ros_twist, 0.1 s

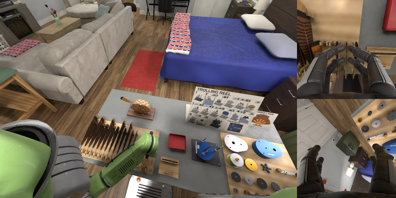R 179 -760 276, 11 -63 -77, 63 64 -44, 126, tips 18 -74 147, 18 74 147, -18 74 147, -18 -74 147. L 274 47 64, 10 0 -99, -1 -100 0, 7, tips 19 11 147, 18 -12 146, -18 -12 146, -18 12 147. Base. Head 12 52. Camera 104 14 814, 60 13 -79, 21 -98 0

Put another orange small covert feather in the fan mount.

right_twist: {linear: {x: 0.000, y: 0.000, z: 0.000}, angular: {x: 0.00, y: 0.00, z: 0.00}}
right_gripper: {position: 0.126}
right_thumb: {thumb_x: 0.000, thumb_y: 0.000, thumb_z: 0.000}
right_index: {index_x: 0.000, index_y: 0.000, index_z: 0.000}
right_middle: {middle_x: 0.000, middle_y: 0.000, middle_z: 0.000}
right_ring: {ring_x: 0.000, ring_y: 0.000, ring_z: 0.000}
left_twist: {linear: {x: 0.002, y: 0.001, z: -0.009}, angular: {x: 0.00, y: 0.00, z: 0.00}}
left_gripper: {position: 0.007}
left_thumb: {thumb_x: 0.000, thumb_y: 0.000, thumb_z: 0.000}
left_index: {index_x: 0.000, index_y: 0.000, index_z: 0.000}
left_middle: {middle_x: 0.000, middle_y: 0.000, middle_z: 0.000}
left_ring: {ring_x: 0.000, ring_y: 0.000, ring_z: 0.000}
cmd_vel: {linear: {x: 0.000, y: 0.000}, angular: {z: 0.00}}
head: {pan: 0.00, tilt: 0.00}
